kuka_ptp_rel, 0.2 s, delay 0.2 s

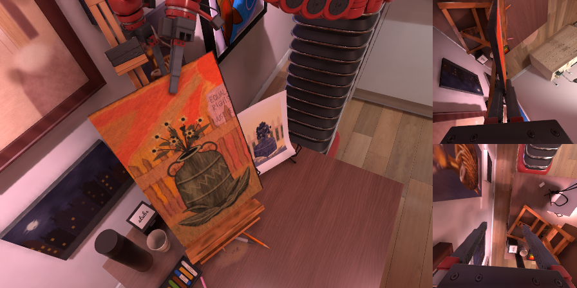R joints 68 37 -30 5 21 -40 0, 621 -358 419, 0 0 -100, 0 100 0, 80. L joints -15 31 -16 10 -32 -35 1, 743 -147 508, 65 7 -76, 36 84 40, 5. Torso joints 764. Camera 1025 206 853, -44 -41 -80, -53 84 -14

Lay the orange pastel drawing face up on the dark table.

R: PTP_REL {A1 0.17, A2 -0.03, A3 -0.05, A4 0.06, A5 -0.01, A6 -0.04, A7 -0.02}
L: PTP_REL {A1 5.37, A2 -2.63, A3 -3.03, A4 3.50, A5 -5.36, A6 -0.63, A7 -11.00}
L: GRIP(0.5)
